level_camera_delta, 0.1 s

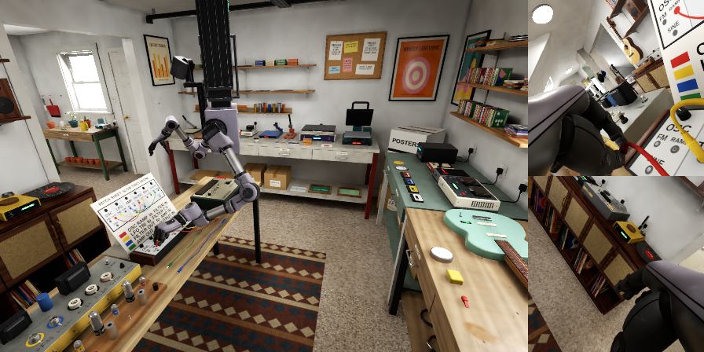R -727 507 1670, 0 100 0, -99 0 -11, 96, tips 15 -12 123, 26 105 124, 5 106 125, -16 106 122, -40 102 103. L -541 760 1019, -40 84 -36, 63 54 56, 0, tips 10 -38 124, 21 -53 126, 5 -44 64, -12 -43 56, -28 -40 51. Base. Camera 1678, -1 38 92, 100 3 0

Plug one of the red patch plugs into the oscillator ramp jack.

R500500500 L496495504524487505500t508478491i498522489m500499499r500500501l500500499 B500500500
